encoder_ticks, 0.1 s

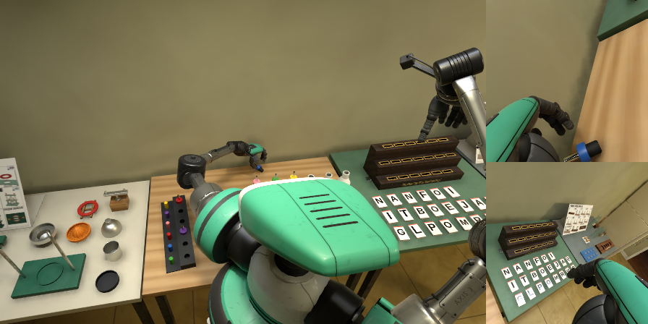R joints 137 17 -78 63 -94 106 -129, 496 -57 606, 0 0 -100, 100 -9 0, 96, tips 15 -12 123, 21 106 124, 4 106 125, -13 107 122, -28 104 102. L joints 55 74 -69 63 110 -24 -28, 559 582 56, 20 2 -98, -98 -1 -20, 48, tips 15 -15 124, 24 -78 126, 6 -78 125, -10 -40 66, -21 -39 59. Torso joints 280. Base. Camera -283 -176 1049, 52 54 -66, 71 -70 0
3603,2236,1156,2769,982,3255,575,96,15,-12,123,21,106,124,4,106,125,-13,107,122,-28,104,102,2679,2889,1263,2761,3298,1780,1725,48,15,-15,124,24,-78,126,6,-78,125,-10,-40,66,-21,-39,59,280,0,0,2048

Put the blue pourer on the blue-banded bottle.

3603,2236,1156,2768,982,3255,574,96,15,-12,123,21,106,124,4,106,125,-13,107,122,-28,104,102,2661,2859,1272,2724,3322,1790,1691,48,15,-15,124,25,-78,126,6,-79,125,-10,-40,66,-21,-39,59,280,0,0,2048
